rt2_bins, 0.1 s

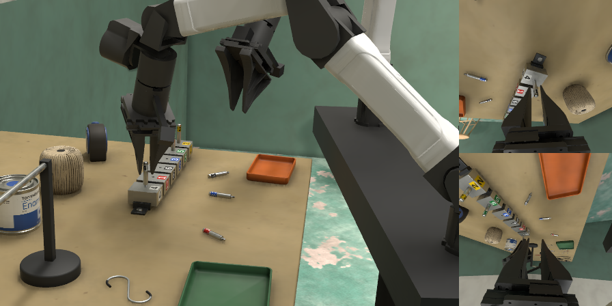R 356 -97 141, 36 51 -78, -82 58 0, 24. L 514 51 68, 17 -28 -94, 94 33 7, 18. Camera 419 1121 461, -4 -95 -32, -100 2 4

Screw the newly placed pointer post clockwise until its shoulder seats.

0 128 128 128 128 128 128 175 129 127 127 126 129 165 194
